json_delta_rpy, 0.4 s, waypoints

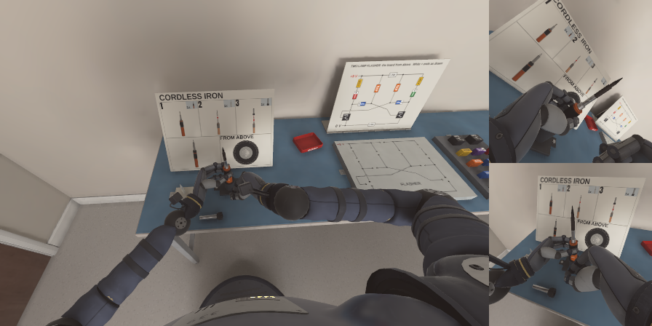R 399 -16 121, 4 59 -81, 100 -7 0, 0, tips 15 42 124, 17 52 125, 7 43 72, -10 40 63, -21 39 57. L 498 -6 112, 27 -96 0, -96 -27 -1, 17, tips 15 -31 124, 21 -62 125, 4 -63 125, -12 -64 121, -28 -58 109. Base. Head -8 53. Camera 124 -11 641, 60 -9 -80, -14 -99 0

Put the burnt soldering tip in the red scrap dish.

{"right": {"position": {"x": 4.7, "y": -30.3, "z": 13.6}, "rotation": {"roll": 9.3, "pitch": 0.0, "yaw": 3.8}, "grip": 0.20, "thumb": {"thumb_x": 0.4, "thumb_y": -19.3, "thumb_z": -0.4}, "index": {"index_x": -2.0, "index_y": 19.0, "index_z": 0.0}, "middle": {"middle_x": 0.0, "middle_y": 0.0, "middle_z": 2.2}, "ring": {"ring_x": 0.0, "ring_y": 0.0, "ring_z": 2.0}, "little": {"little_x": -0.1, "little_y": 0.0, "little_z": 1.9}}, "left": {"position": {"x": -1.1, "y": 5.1, "z": -1.0}, "rotation": {"roll": -0.1, "pitch": 0.4, "yaw": 0.3}, "grip": 0.03, "thumb": {"thumb_x": 2.6, "thumb_y": -30.8, "thumb_z": -12.7}, "index": {"index_x": -1.0, "index_y": 18.0, "index_z": -8.0}, "middle": {"middle_x": 0.4, "middle_y": 10.1, "middle_z": -4.6}, "ring": {"ring_x": 0.2, "ring_y": 3.3, "ring_z": -0.9}, "little": {"little_x": 0.0, "little_y": -1.1, "little_z": 0.0}}, "base": {"forward": 0.0, "left": 0.0, "turn_left": -0.1}, "head": {"pan": 0.1, "tilt": -0.1}}
